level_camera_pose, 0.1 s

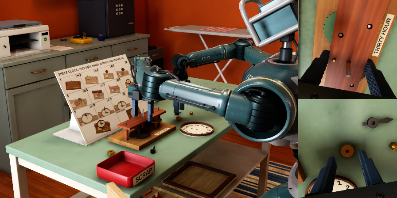R 130 551 1598, 0 100 0, 55 0 83, 39. L -26 521 1424, 0 100 -1, 81 0 -59, 59. Base. Camera 604, 0 30 95, 100 0 0
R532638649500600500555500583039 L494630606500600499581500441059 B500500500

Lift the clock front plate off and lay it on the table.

L494629606500600500581500441050
